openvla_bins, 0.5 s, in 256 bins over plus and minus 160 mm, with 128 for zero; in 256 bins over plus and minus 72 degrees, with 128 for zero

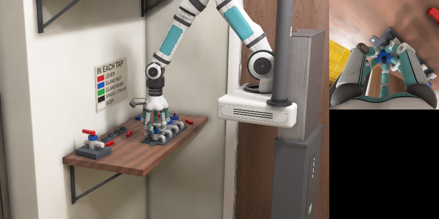R -37 83 2090, 0 97 26, 59 -21 78, 30, tips 0 -25 146, 22 -13 146, 16 17 147, -10 20 146, -23 -4 146. Base. Camera 666, 0 -97 -25

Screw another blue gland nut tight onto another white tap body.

127 128 128 128 134 130 24 128 128 128 129 129 128 129 128 128 128 128 128 129 127 128 128 128 128
